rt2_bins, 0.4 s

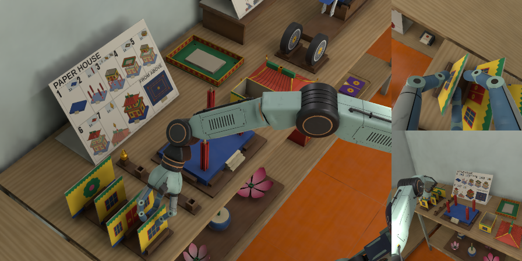R 719 -149 117, 46 41 -79, 62 -79 -5, 29, tips 0 -22 147, 19 11 147, -20 11 147. Base. Camera 819 746 1394, -17 -67 -72, -97 24 0

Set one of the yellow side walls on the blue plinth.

0 128 129 127 128 128 128 234 128 133 128 124 125 128 132 125 128 128 128 128
